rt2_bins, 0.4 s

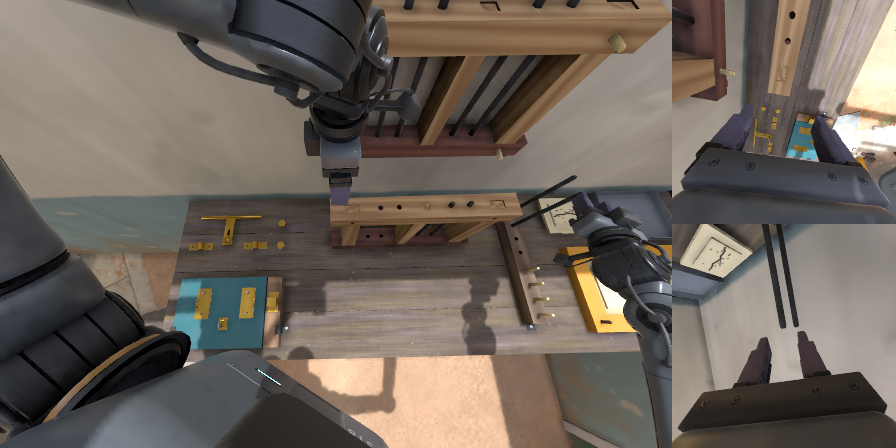R 693 -388 320, 90 1 -43, 0 100 1, 38. L 399 125 462, 0 0 -100, -86 -51 0, 81. Base. Camera 208 26 812, 30 16 -94, 48 -88 0

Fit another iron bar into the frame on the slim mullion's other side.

0 162 129 112 126 127 126 254 128 128 128 128 128 128 34 128 128 128
